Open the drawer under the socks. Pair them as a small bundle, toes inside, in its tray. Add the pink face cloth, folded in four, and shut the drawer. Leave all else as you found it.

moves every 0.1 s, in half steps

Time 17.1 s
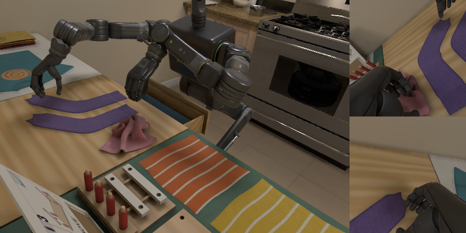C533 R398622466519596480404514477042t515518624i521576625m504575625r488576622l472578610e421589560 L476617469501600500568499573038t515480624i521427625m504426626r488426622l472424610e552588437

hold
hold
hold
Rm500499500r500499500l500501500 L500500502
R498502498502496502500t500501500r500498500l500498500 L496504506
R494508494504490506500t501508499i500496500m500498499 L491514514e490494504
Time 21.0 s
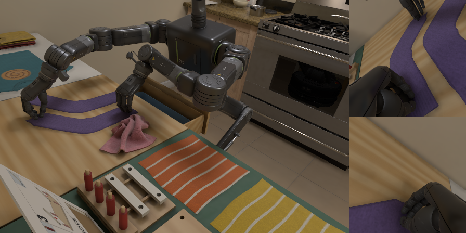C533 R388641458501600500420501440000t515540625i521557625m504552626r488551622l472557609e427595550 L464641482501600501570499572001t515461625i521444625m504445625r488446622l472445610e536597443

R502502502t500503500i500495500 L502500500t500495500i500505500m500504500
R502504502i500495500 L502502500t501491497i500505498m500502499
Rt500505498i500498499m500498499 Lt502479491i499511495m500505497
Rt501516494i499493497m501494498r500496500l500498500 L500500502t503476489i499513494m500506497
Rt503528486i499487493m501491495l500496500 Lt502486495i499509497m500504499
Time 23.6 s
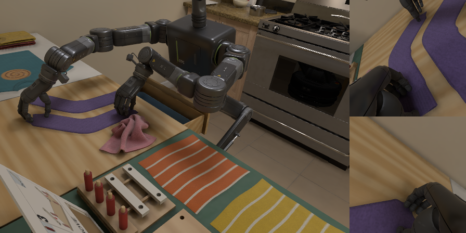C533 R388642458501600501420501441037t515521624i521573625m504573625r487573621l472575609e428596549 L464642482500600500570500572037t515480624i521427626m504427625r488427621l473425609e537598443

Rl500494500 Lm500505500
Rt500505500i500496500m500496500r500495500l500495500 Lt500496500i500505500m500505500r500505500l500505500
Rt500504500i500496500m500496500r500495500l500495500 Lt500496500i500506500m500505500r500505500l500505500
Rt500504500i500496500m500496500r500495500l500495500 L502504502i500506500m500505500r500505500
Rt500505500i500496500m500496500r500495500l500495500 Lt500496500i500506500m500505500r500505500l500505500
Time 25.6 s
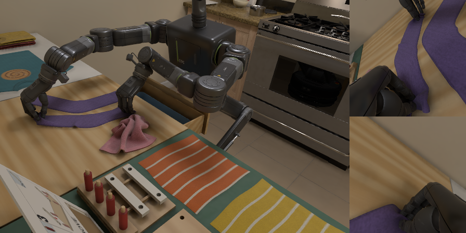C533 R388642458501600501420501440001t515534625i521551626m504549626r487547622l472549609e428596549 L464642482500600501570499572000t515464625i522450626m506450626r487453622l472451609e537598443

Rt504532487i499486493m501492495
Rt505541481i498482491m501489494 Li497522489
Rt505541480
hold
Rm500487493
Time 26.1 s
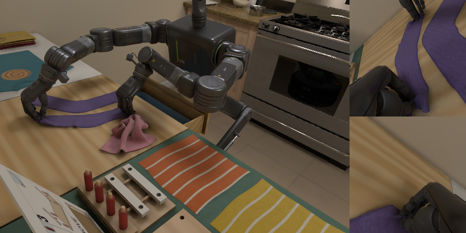C533 R388642458501600501420501441000t515536625i522551626m506550626r487547622l472549609e428596549 L464642482500600501570499572000t515463625i521449626m506450626r487453622l472451609e537598443

hold
hold
Ri497480490
R500502504 L502502502
R500496506 L502494504
R498486510 L500484506
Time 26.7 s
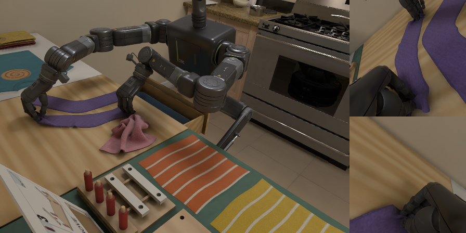C533 R388642458501600501420501440000t514537625i521551626m502549626r487547622l472549609e428596549 L464642482501600501570499572000t515463625i521449626m506450626r487453622l472451609e536598443

R497468518 L497468514
R495454528 L493454524
R492450544 L487452538
R490460558 L478460553
R485472570500502500500 L474474563500502500500e445462536
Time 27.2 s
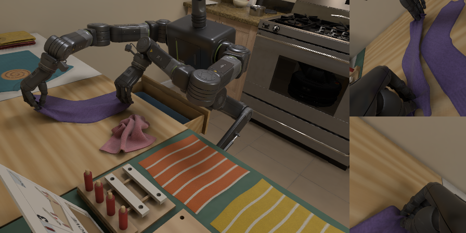C533 R386634465501600501420501441000t514537625i521551626m502549626r487547622l472549609e423592557 L461634488500600501570499572000t515463625i521449626m506450626r487453622l472451609e530594446

R485484574500506500500 L471484569e444456540
R485498576500514500500 L471498569500504500500e446470542
R485510576500522500500 L471510569500506500500
R487522570500522500500 L476522561500508500500
R490526560500518500500 L478526555
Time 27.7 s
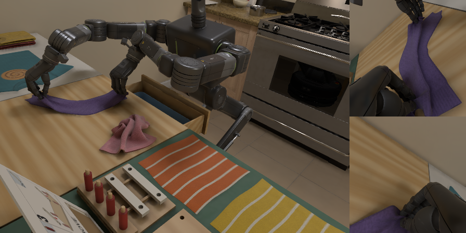C533 R382634482500600500413500451000t513537625i521551626m502549626r487547622l472549609e416593573 L454634504501600500572499569000t515463625i521449626m506450626r487453622l472451609e517589456

R492528548500512500500 L482528543502504500500
R495528536 L489530534
R497524524 L493524522
R499516516 L495518514
R502508508 L500508508
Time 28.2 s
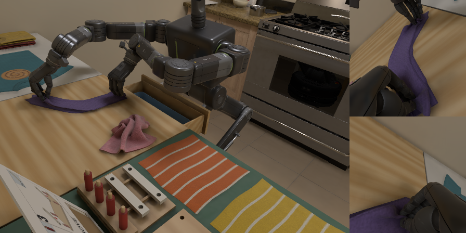C533 R380640491501600500411500455000t513537625i521551626m502549626r487547622l472549609e414596581 L450640512501600501574498568000t515463625i521449626m506450626r487453622l472451609e512593462

hold
hold
R502498500
hold
hold
hold
R504498500
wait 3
R502496500t506535483i498482492m503490494r500502500l500501500 L502496500t504466483i498520490m499509495r500498500l500499500
R502494500t503517492i499497497m502501497r499511501l499506501 L502494500t502483493i499503498m498498498r499489501l498492501
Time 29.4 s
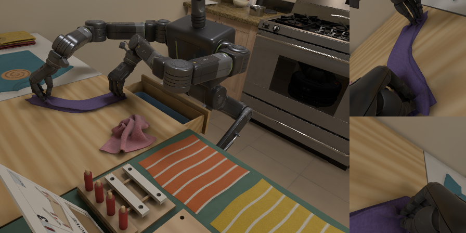C533 R380641491501600500411501455000t513537625i521551626m502549626r487547622l472549609e414596581 L450641512501600501574498568000t515463625i521449626m506450626r487453622l472451609e511593462

R502492500t502494499i500514500m501518501r499520501l498518501 L502492500t500506499i500487500m498486500r499479501l499482501
R502492500t502483500i500519500m501519500r499521501l500522501 L502492500t500517500i500481500m498481500r500480500l500479501
R496492500500506500500t501479500i500518499m502516499r501513500l501517500 L502494498498500502500t500521501i500482500m499483500r501488499l501485500
R490492502502512500500t500485501i500513500m502512499r501509499l501508499 L500494498t500514501i500487500m499488500r501491499
R478492505502522498500t500495500i500505500m501506500r501506499l501506499 L498494496496500504500t500504500i500495499m500495500l501495499
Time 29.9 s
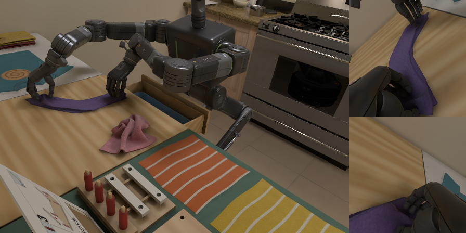C533 R379640491501600500409501458035t515520624i521571625m504570625r487570622l472572610e414595580 L450640512501600500574499568035t515479625i521429626m504429625r487431622l472429610e511593462

R470492509502530498500 L496494496496500504500l501496499
R464492509500534498500r500502500 L498494494496500506500
R466494507500532498500 L498496494496500506500
R476504505500524500500 L500504496
R488514504502514500500 L500512498
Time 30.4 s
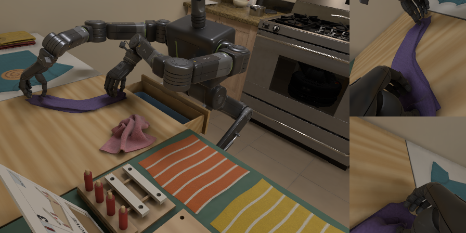C533 R371639493503600500402503481038t515520624i521573626m504573626r487574622l473576609e416594574 L448639510497600497574504568036t515479624i521428625m504427625r488427622l473425609e511592462

R496518502 L502514500
R500512502500502500500 L502510500e500500500
R502506500
Rt500501500 L502500500
hold
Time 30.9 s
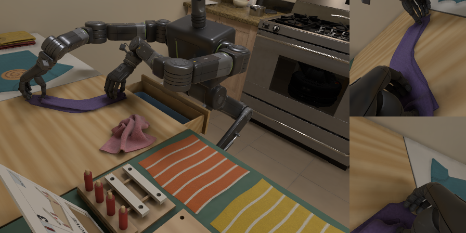C533 R371642493503600500401503484038t515520624i521573626m504573626r487574622l473576609e416596574 L448642510497600497574504568036t515479624i521427625m504427625r488427622l473425609e511592462

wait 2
Rt500503500i500497500m500497500r500497500l500498500 Lt500497500i500501500m500503500r500503500l500503500
Rt500505500i500494500m500494500r500495500l500496500 L502502500t500495500i500503500m500505500r500505500l500505500
Rr500495500 Lt500495500l500505500
Rt500505500i500494500m500494500r500494500l500496500 L502504500t500495500i500503501m500505500r500505500l500505500
Rt500505500i500494500m500494500r500494500l500496500 Lt500495500i500503500m500505500r500505500l500505500
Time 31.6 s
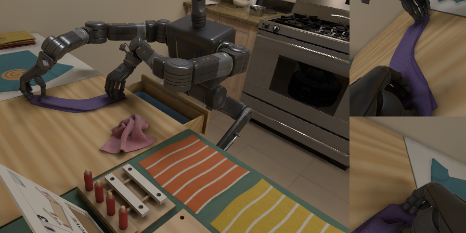C533 R371642493503600500401503484030t515522625i521567626m504567626r487568622l473572609e416596573 L448642510497600497574504568028t515475624i521430625m504432625r488432622l472430609e511593462

Rt500505500i500494500m500494500r500494500l500495500 L502504498i500504500m500505500r500505500l500505500
Rt500506500i500494500m500494500r500494500l500495500 Lt500495500i500506500m500505500r500505500l500505500
Rt500506500i500494500m500494500r500494500l500494500 Lt500495500m500505500r500505500l500505500
Rt500507500i500494500m500494500r500494500l500494500 L502506498t500495500i500505500m500505500r500505500l500505500
Rt500508499i500494499m500494499r500494500l500494500 Lt500495500i500506500m500506500r500505500l500505500
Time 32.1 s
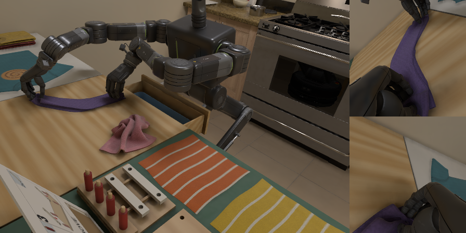C533 R371642493503600500401503484017t515526625i521558626m504558626r487559622l472564610e416596573 L448642510497600497574504568017t514470625i521436626m504439626r488440622l472438609e511593462

Rt500508499i500493499m500494499r500494500l500494500 L502504498t501494500i500506500m500506500r500505500l500505500
Rt500509499i500494499m500494499r500494500l500494500 Lt501494500i500506500m500506500r500505500l500505500
Rt501503499i500496500m500495500r500494500l500494500 Lt501493499i500507499m500506499r500505500l500505500
Ri500496500m500495500r500494500l500494500 Lt501492499i500508499m500507499r500505500l500505500
Ri500496500m500495500r500495499l500494500 Lt501497499i500507499m500507499r500505500l500505500
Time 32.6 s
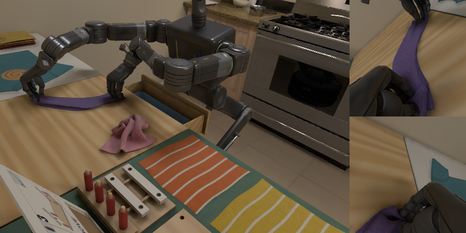C533 R371642493503600500401503484007t514530625i521552626m504551626r487550622l472555610e416596573 L448642510497600497574504568007t514466625i521443626m504446626r487447622l472446609e511593462

R502504502t501504499i500497499m500499499l501494500 Li500507499r500505500l501505500
Rt501513497i499495498m500497498 Li500507499m500501499r500504500
R502506500t503525492i499490495m501495496 Li500507499
Rt504536485i498485492m501491495 Lt501490497i499505498m500504498l500501500
Rt505535484i498484492m501491495 Lt502477492i498511495m501508497
